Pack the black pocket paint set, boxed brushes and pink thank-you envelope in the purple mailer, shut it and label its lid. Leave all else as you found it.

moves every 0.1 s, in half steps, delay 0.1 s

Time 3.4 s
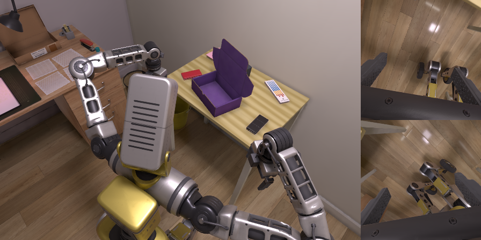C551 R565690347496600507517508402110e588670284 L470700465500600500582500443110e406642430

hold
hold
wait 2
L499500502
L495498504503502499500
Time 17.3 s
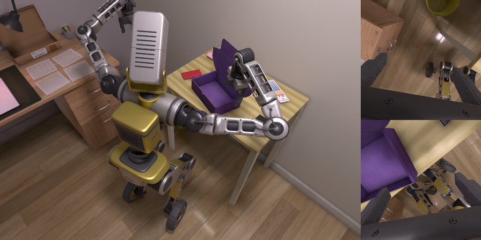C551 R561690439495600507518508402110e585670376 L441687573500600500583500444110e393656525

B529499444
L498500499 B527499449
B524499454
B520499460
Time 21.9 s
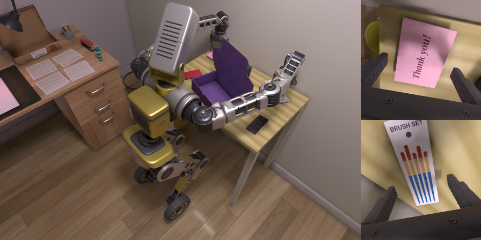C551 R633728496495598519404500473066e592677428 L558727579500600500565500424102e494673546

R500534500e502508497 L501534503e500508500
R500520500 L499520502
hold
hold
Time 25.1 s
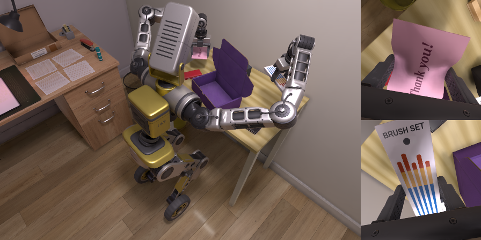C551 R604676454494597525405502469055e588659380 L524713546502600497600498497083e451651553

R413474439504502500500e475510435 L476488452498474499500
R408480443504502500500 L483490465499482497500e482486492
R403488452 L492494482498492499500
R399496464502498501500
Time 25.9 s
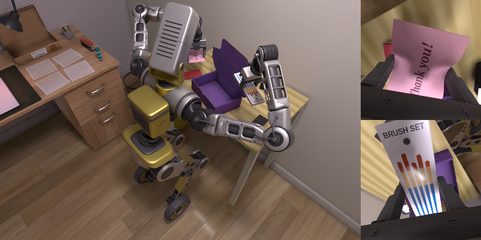C551 R565675440495596529405505468055e582661366 L520711538504600496599497511083e447649552

R429554568495492502500e510456552
R442558578496492503500e515456568
R455560585496492503500e517460583
R463562587495492502500e515462596
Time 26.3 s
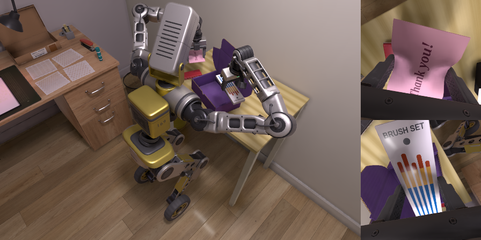C551 R551687454494597525407503463055e584652379 L520711538504600496599497511083e447649552

R468562590495490502500
R473560593497492501500
R478560591497492501500
R482558584496492503500
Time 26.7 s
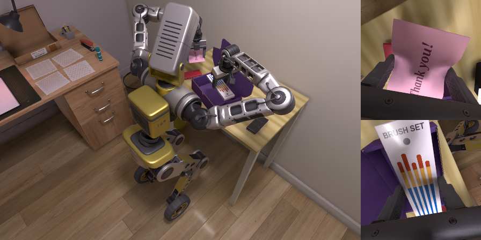C551 R545700472492598520409501458055e586647402 L520711538504600496599497511083e447649552

R489554560497494501500
R494548536e499506546
R496528516e500502521
R499510506e501502507
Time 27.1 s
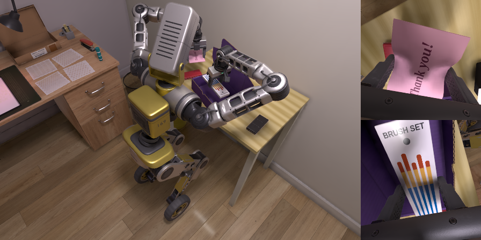C551 R543711483491598518411500455055e586648413 L520711538504600496599497511083e447649552

R499502502499500502500e499500502 L500500500
Re499500502
hold
R502504501
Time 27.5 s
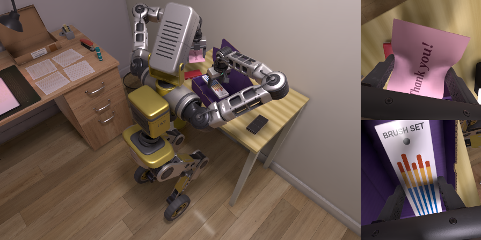C551 R542711483491598518411500455055e586648413 L520711538504600496599497511083e447649552

R502524501
R502548501
R500564500
R500566500
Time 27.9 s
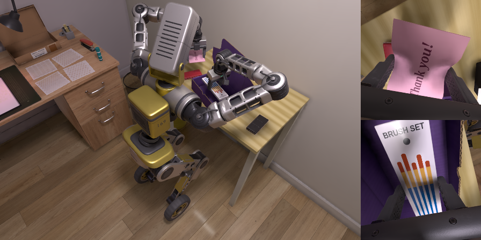C551 R543720483491598517411499455055e588652415 L520711538504600496599497511083e447649552

R500558500
R500546500
R498534499
R498526499e500504509
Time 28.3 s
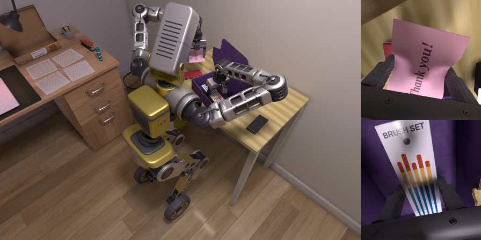C551 R543731483491598518411499455055e589656419 L520711538504600496599497511083e447649552

R500516500
hold
hold
hold
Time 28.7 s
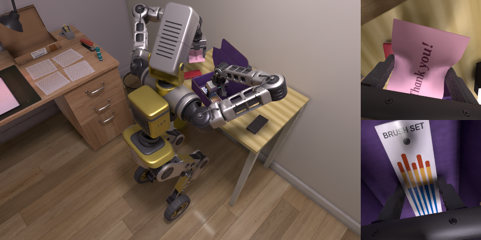C551 R543733483491598518411500455055e589656419 L520711538504600496599497511083e447649552

R500500500500500500514
hold
hold
hold
R500484500
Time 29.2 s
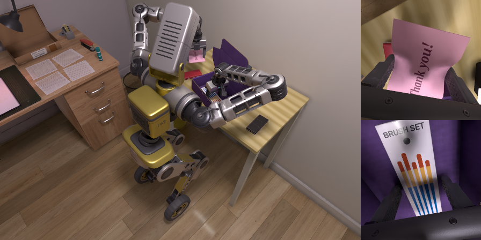C551 R543733483491598518411500455069e589656419 L520711538504600496599497511083e447649552

R500458500
R500432500
R499412497
R493408484499492497500 L497496485501496498500
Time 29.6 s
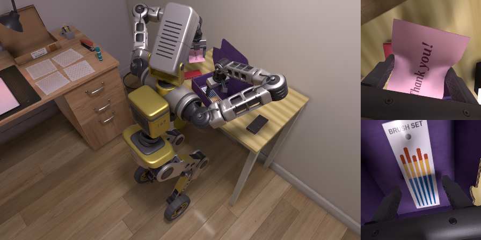C551 R543719483491598518411500455069e588651415 L520711538504600496599497511083e447649552

R480418461498478492500e483462470 L495488456503488495500
R472446436495464488500e486472467 L493484427505480491500
R472480420493454487500e496490463 L489486406504476493500
R486502414492450489500e505508455 L490494396502476497500
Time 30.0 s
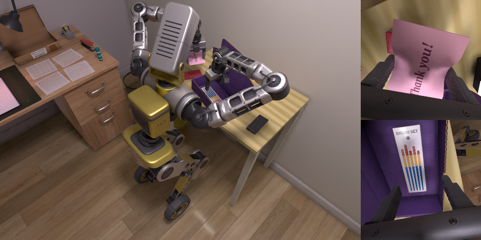C551 R538707471495599513425505434069e585646407 L519708524509600500597492524083e447643549

R506506416492448489500e513520445 L499500392502478501500
R527506419494446490500e516534431 L519504393501482503500
R545506424495446493500e516548415 L541508399499484506500
R560504430497446494500e510560405 L562508411496486507500
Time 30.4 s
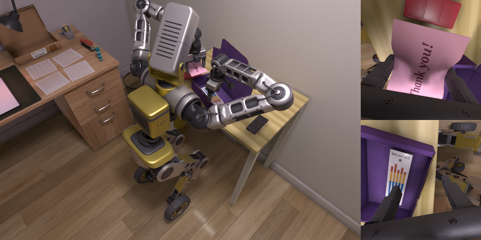C551 R541708455498600509452507412069e588653392 L521709504507600503593492536083e461633539

R572500433498444495500e500568399 L576508421496488507500
R580500435498444495500e490572400 L581514433497490505500
R586500438498446495500e480568406 L580528444497492505500
R588500442496446495500e475560419 L564546460497496505500
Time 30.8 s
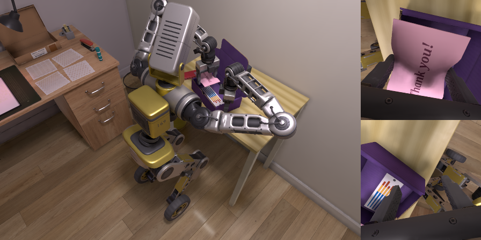C551 R559708439498600507497507400069e587668370 L539712486501600501589499545083e484633527

R589500444496446495500e470550430 L537566479
R588500453498446495500 L515574494500498500500
R585498468498444495500 L503568499
R582498489496444495500 L500554500
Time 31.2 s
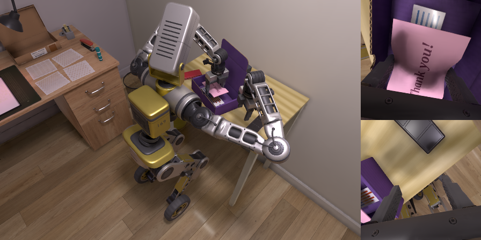C551 R576708430499600506532506405069e581678358 L544725483499600501589500546083e494639523

R578498512493446496500 L499540502
R567512524493450496500 L499524502
R555538529495458497500 L500512500
R537554523497472498500 L500502500
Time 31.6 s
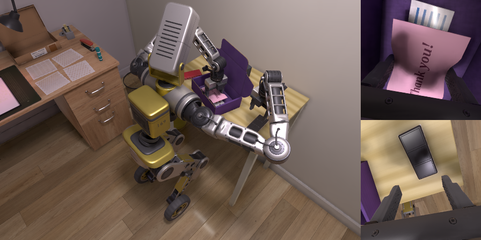C551 R592712433499600500568501426069e585677364 L544733483500600500589500546083e497641523

R517554514499486497500
R506540506
R502518501
hold
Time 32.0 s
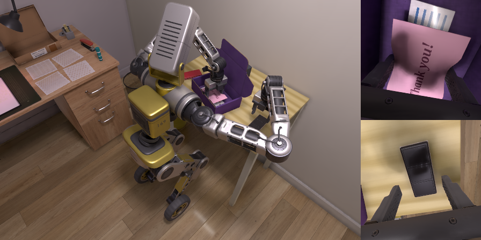C551 R595720434500600500572500431069e585679364 L544733483500600500589500546083e497641523

hold
R499522502500500500497 L500500500500500500516
R499542502 L500496500
R500550500 L500474500
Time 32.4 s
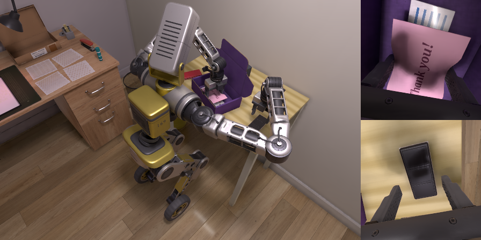C551 R594725434500600500572500431066e585680364 L544733483500600500589500546099e497641523

R502544501 L500446500e475476500
R500538500 L499420502498500499500e465468501
R500532500 L494406503497500498500
R500520500 L473410512491498492500
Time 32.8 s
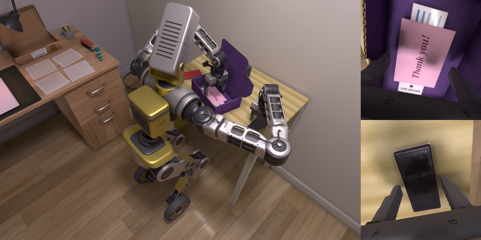C551 R595733434500600500572500431066e585682363 L544720484501600500589500546099e489635524

L451428523483496486500
L432456535477494480500
L425480547471494479500
L436482560469500485500e372552584
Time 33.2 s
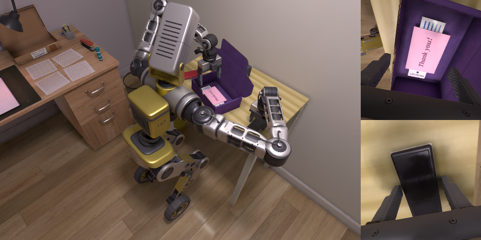C551 R595734434500600500572500431066e585682363 L532706489513598486587495549099e464636540

L453472575474504492500e392562565
L465462586482506499500e413556545
L468460592490504501500e430544527
L468460592496502503500e443532516
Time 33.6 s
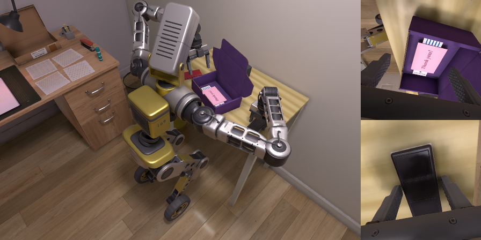C551 R595734434500600500572500431066e585682363 L522700506518593469588499547099e444647551

L467460591499502502500e451528509
L468460592499502502500e460524505
L469462588498502503500e470518504
L476468571e483510502
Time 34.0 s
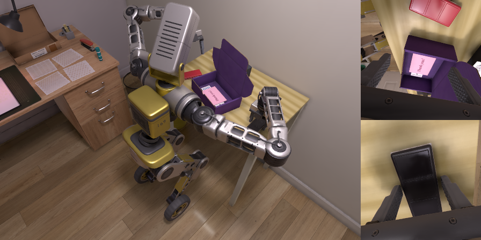C551 R595734434500600500572500431066e585682363 L514690527517593466589501546099e434653553

L483478550e490506501
L491490527e496502500
hold
L502500501500500500500
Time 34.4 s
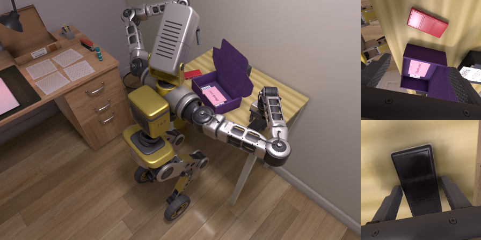C551 R595734434500600500572500431066e585682363 L511687534516593466589501546099e432654553

hold
R500500500500502500492
hold
R500500500500500500492
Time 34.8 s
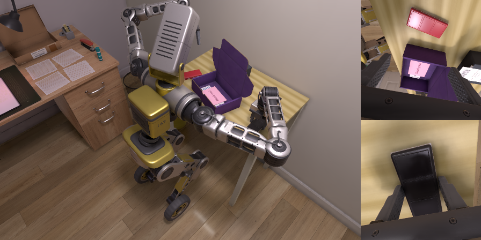C551 R595734434500600500572500430055e585682363 L511687534516593466589501546099e433654553

hold
hold
hold
R498472499500500500492
R495444497502500501500
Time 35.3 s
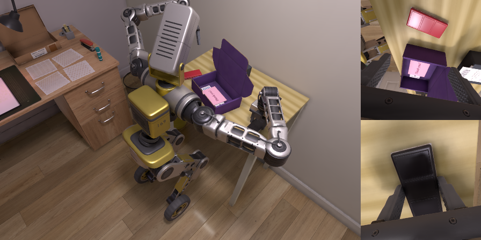C551 R595732434500600500572500430055e585682363 L512687534516593466589501546099e433654553

R483428486505496503500
R465428473507492504500
R438438476505480503500
R416450490501466503500
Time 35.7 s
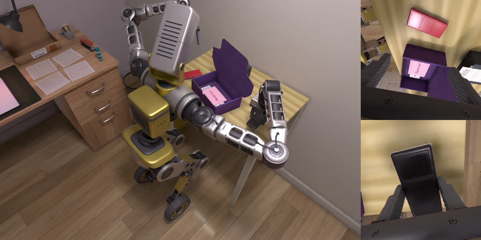C551 R587718430498600504577504436055e581681358 L512687534516593466589501546099e433654553

R409458511496456500500e514472524
R410464530492452498500e530450553
R411470544490448497500
R414474555492448498500
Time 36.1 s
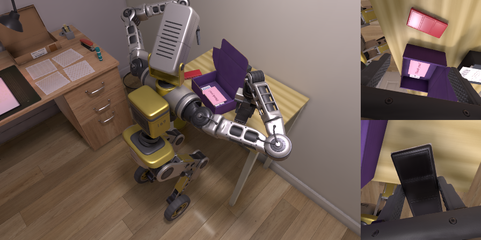C551 R568709435499600499594500466055e587672368 L512687534516593466589501546099e433654553

R420478568494448499500
R429482577496448500500e523440626
R437488586498450503500e511448623
R444494595501452503500
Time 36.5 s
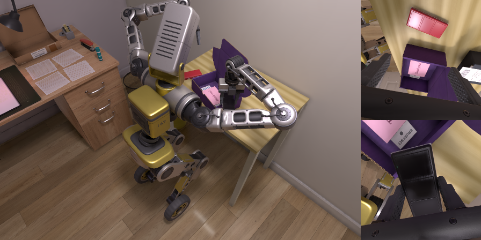C551 R552705451501600495600499504055e592659394 L512687534516593466589501546099e433654553

R456500602503454504500
R466506605503458502500
R476510604505462503500e488500599
R482514598508466502500e485506583
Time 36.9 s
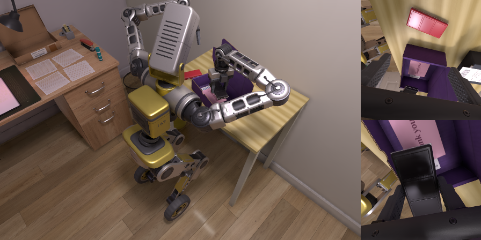C551 R545706472501600497594501535055e590657418 L512687534516593466589501546099e433654553

R489524572506478501500e490512559
R494532543504488500500e496516535 L500500500
R498524520e501512514
R499508506502498501500e500504504
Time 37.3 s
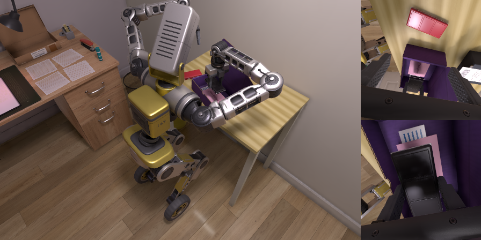C551 R543711482500600500589500545055e589660427 L512687534516593466589501546099e433654553

hold
hold
R502520501
R502542501
R500554500
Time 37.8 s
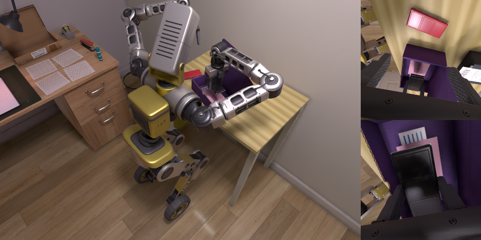C551 R543714483500600500589500545055e589662427 L511687534516593466589501546099e432654553

R500554500
R500546500
R500534500
R498526499
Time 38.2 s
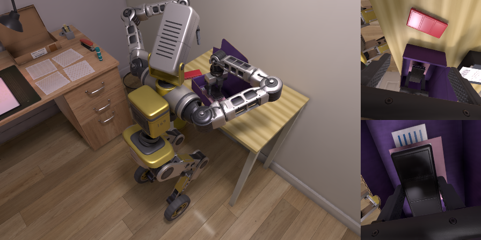C551 R543726483500600500589500545055e591667428 L512687534516593466589501546099e432654553

R498522499e502506501
R500512500e499500502
Re500500500
hold
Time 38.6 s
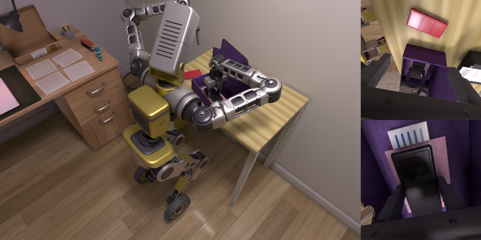C551 R543729482500600500589500545055e591668429 L511687534516593466589501546099e432654553

hold
R500500500500500500514 L526488499500500500471
R500496500 L553476495
R500472500 L573462493
